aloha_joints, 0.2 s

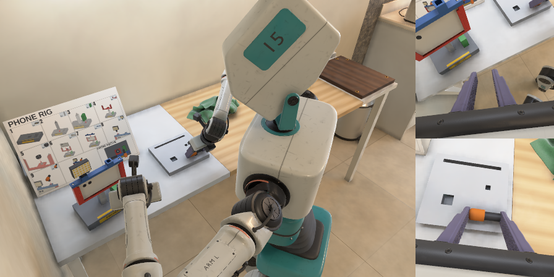R joints 101 32 -122 130 -125 87 135, 424 -197 40, 47 -28 -84, -52 -86 0, 65. L joints 126 78 -121 131 -83 56 3, 418 211 168, 36 -41 -84, -76 -65 0, 33. Torso joints 343. Base. Camera -33 702 954, 31 -70 -64, -91 -41 0
[2.201, 1.356, -2.105, 2.289, -1.444, 0.973, 0.044, 0.26, 1.769, 0.566, -2.132, 2.273, -2.186, 1.510, 2.359, 0.51, 0.343, 0.000, 0.000, 0.000]

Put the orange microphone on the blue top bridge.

[2.201, 1.358, -2.105, 2.290, -1.444, 0.974, 0.044, 0.26, 1.813, 0.582, -2.093, 2.297, -2.130, 1.530, 2.330, 0.43, 0.343, 0.000, 0.000, 0.001]
